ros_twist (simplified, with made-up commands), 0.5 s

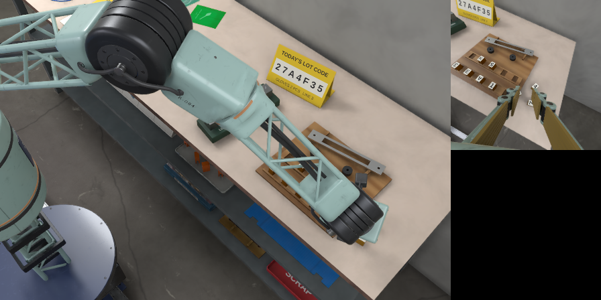R 645 -797 924, 49 12 -87, 35 -93 7, 35. Base. Camera 67 -990 1986, 37 44 -82, 74 -67 -3

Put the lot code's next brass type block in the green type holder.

twist: {linear: {x: -0.001, y: -0.058, z: -0.072}, angular: {x: 0.17, y: -0.03, z: -0.26}}
gripper: {position: 0.035}
cmd_vel: {linear: {x: 0.000, y: 0.000}, angular: {z: 0.000}}
